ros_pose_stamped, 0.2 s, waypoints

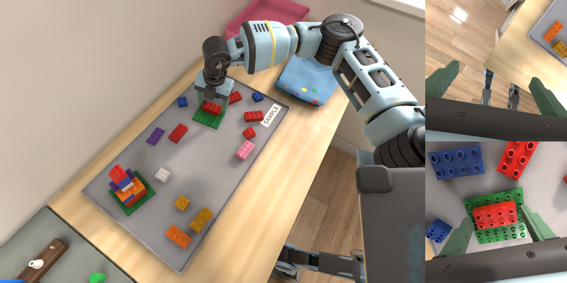R 510 -469 819, 0 0 -100, -99 16 -1, 74. L 416 133 1024, 0 0 -100, 0 -100 0, 110. Base. Camera 415 27 1431, 9 -50 -86, -97 -24 4
right_pose: {position: {x: 0.5101, y: -0.4688, z: 0.8193}, orientation: {x: -0.649, y: 0.761, z: -0.003, w: 0.000}}
right_gripper: {position: 0.0744}
left_pose: {position: {x: 0.4159, y: 0.1331, z: 1.0243}, orientation: {x: -1.000, y: 0.000, z: 0.000, w: 0.000}}
left_gripper: {position: 0.1100}
base: {forward: 0.0000, left: 0.0000, turn_left: 0.000}

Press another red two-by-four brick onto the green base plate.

right_pose: {position: {x: 0.4907, y: -0.4698, z: 0.8503}, orientation: {x: -0.691, y: 0.722, z: -0.003, w: 0.000}}
right_gripper: {position: 0.0774}
left_pose: {position: {x: 0.4155, y: 0.1333, z: 1.0244}, orientation: {x: -1.000, y: 0.000, z: 0.000, w: 0.000}}
base: {forward: -0.0001, left: -0.0001, turn_left: 0.000}
